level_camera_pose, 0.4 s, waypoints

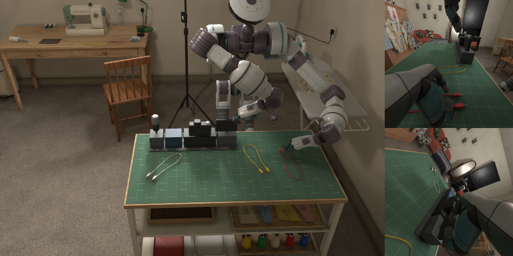R 268 1109 1607, -9 89 45, -100 -7 -7, 10, tips 24 37 133, 26 79 135, 9 55 93. L 554 1264 1573, -17 83 53, 95 0 30, 9, tips 24 -37 133, 26 -79 135, 8 -54 93. Base. Camera 1319, 0 58 81, 100 1 0
R567777652491589545400493493010t500500500i500500500m500500500 L638816643483583553595500530009t500500500i500500500m500500500 B500500500

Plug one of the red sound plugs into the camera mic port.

R567787652491589544400493493010i500499500 L638820643483583553595500530009i500500499
